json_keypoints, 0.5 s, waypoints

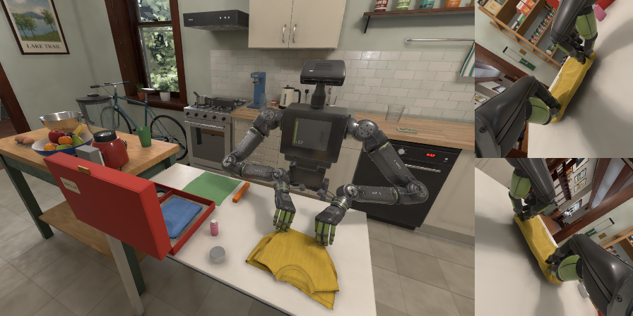R 460 -13 842, 51 1 -86, 74 52 44, 0, tips 13 39 125, 25 49 125, 2 51 127, -13 47 122, -28 49 109. L 462 122 839, 51 -1 -86, -73 52 -44, 0, tips 10 -38 124, 19 -48 125, 4 -52 128, -13 -47 121, -28 -49 110. Base. Camera 1110 73 1469, -81 -37 -45, -41 91 1
{"right": {"points": [398.8, -13.2, 944.9, 452.8, -17.7, 837.4, 467.5, -7.4, 846.2], "thumb": [13.0, 39.4, 124.6], "index": [24.6, 48.9, 125.3], "middle": [2.3, 50.9, 127.4], "ring": [-12.5, 46.5, 121.8], "little": [-27.5, 48.7, 109.1]}, "left": {"points": [400.5, 122.8, 942.7, 454.3, 127.4, 835.1, 469.0, 117.0, 843.8], "thumb": [10.0, -38.3, 124.1], "index": [18.8, -48.2, 124.8], "middle": [4.1, -52.2, 128.0], "ring": [-12.7, -47.0, 121.4], "little": [-28.0, -48.7, 109.7]}, "base": [0.0, 0.0, 0.000]}

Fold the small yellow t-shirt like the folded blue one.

{"right": {"points": [376.4, -14.1, 936.6, 426.9, -18.4, 827.4, 441.9, -8.1, 835.8], "thumb": [17.4, 62.9, 115.2], "index": [19.6, 35.8, 119.5], "middle": [4.4, 40.4, 122.6], "little": [-27.2, 48.8, 109.1]}, "left": {"points": [378.1, 122.9, 934.3, 428.3, 127.6, 825.0, 443.3, 117.3, 833.2], "thumb": [17.6, -61.8, 115.0], "index": [20.0, -36.7, 119.7], "middle": [4.4, -40.8, 122.1], "ring": [-12.6, -47.4, 121.7], "little": [-27.9, -48.7, 109.7]}}
